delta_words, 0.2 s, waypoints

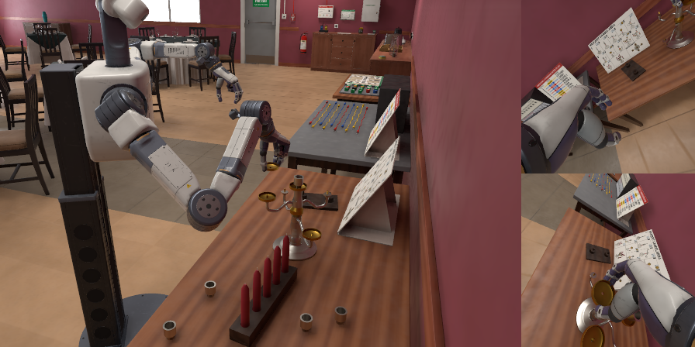R 43 491 1199, -1 100 -1, 63 1 78, 49, tips 15 12 124, 24 77 125, 7 75 126, -11 43 56, -22 42 51. L -134 396 1698, 0 100 0, -97 0 24, 55, tips 15 -12 125, 24 -82 125, 6 -82 126, -10 -40 66, -21 -39 59. Base. Camera 769, 1 40 92, 100 -2 0

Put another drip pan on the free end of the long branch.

R right 49 down 21 away 71 tipaway 1 close 14t501516498i499492499m500493498r500500500l500500500 L right 0 tipaway 0 open 1t500500500r500500500l500500499 B500500500
